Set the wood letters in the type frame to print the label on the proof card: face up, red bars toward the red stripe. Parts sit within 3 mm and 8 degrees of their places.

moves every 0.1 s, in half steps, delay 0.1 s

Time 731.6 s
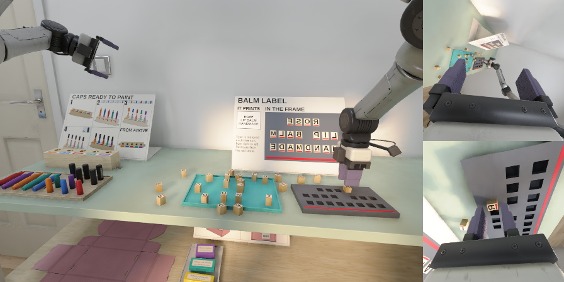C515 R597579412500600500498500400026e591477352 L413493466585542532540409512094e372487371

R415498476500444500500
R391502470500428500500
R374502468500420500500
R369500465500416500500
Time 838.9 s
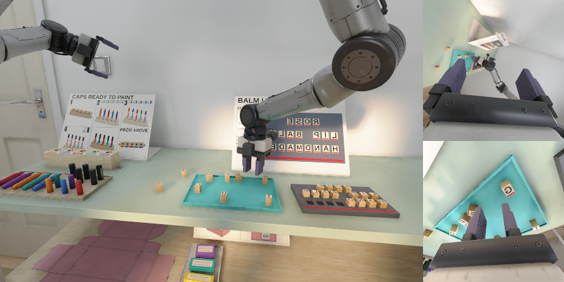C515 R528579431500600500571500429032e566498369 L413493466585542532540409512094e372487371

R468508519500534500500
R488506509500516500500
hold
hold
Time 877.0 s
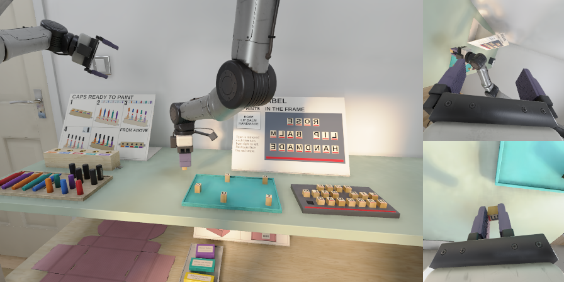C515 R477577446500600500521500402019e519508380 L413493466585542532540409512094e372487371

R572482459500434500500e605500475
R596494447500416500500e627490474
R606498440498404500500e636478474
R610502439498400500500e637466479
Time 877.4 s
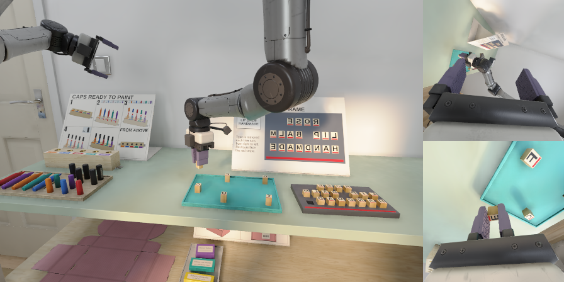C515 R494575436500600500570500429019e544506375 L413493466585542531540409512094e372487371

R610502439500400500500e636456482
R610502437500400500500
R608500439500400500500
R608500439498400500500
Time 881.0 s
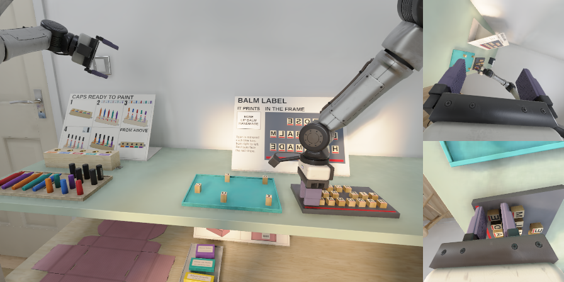C515 R565586396500600500509500600029e598470367 L413493466585542532540409512094e372487371

R500454498500500500540
R494446493500500500540
R481454488500500500540
R459456475500500500540
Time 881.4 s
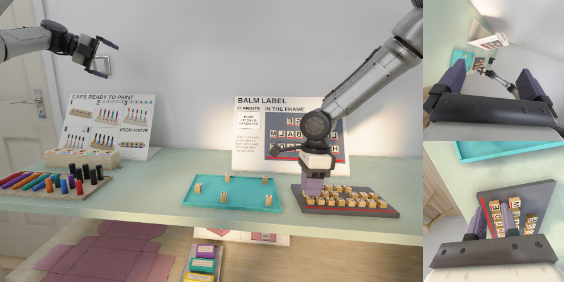C515 R563576394500600500509500600038e602465363 L413493466585542532540409512094e372487371

R441452463500500500540
R427452450500500500540e500496477
R418456447500500500538
R421462450
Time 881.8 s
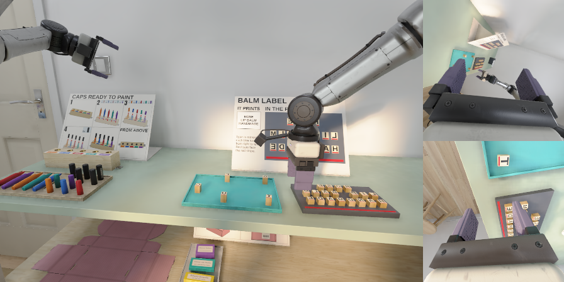C515 R549566386500600500509500600074e602464358 L413493466585542532540409512094e372487371

R431468456
R451478469
R468486481
R485492491
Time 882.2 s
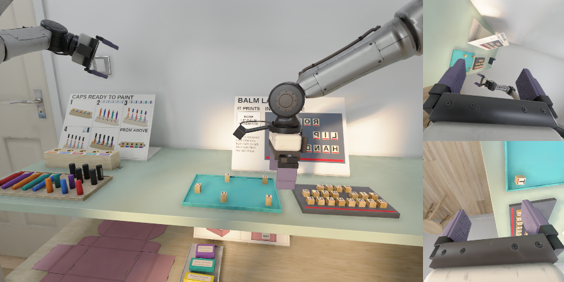C515 R538561379501600500510500600094e600467355 L413493466585542532540409512094e372487371

hold
hold
hold
hold
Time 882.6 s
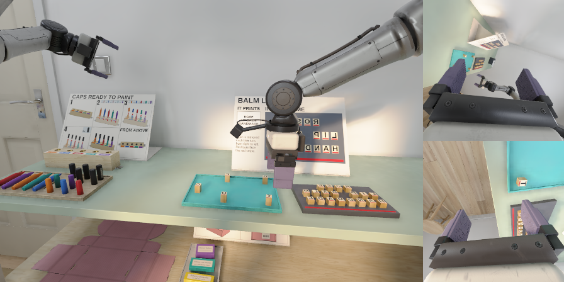C515 R538560378500600500510500600094e600467355 L413493466585542532540409512094e372487371

hold
hold
hold
hold
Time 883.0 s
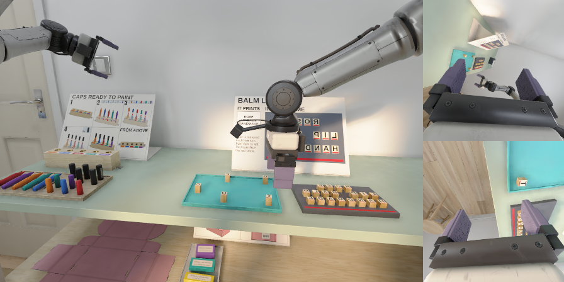C515 R538560378500600500509500600094e600467355 L413493466585542532540409512094e372487371

hold
hold
hold
hold
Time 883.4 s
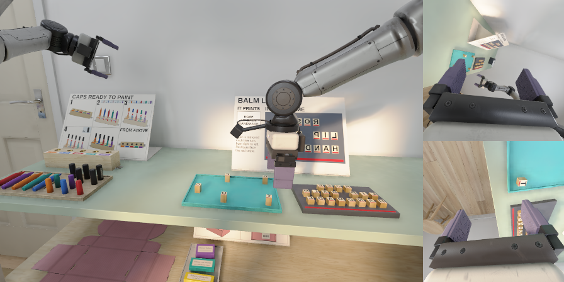C515 R538560378500600500509500600094e600467355 L413493466585542532540409512094e372487371

done
